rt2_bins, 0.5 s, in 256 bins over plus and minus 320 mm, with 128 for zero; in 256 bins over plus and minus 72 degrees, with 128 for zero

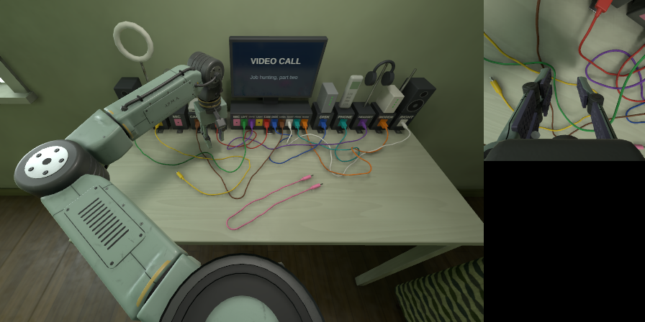R 749 95 84, 6 2 -100, 46 -89 1, 38. Base. Head 0 50. Camera 233 0 572, 65 0 -76, 0 -100 0

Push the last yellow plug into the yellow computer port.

0 99 167 126 128 128 167 175 128 128 128 128 128
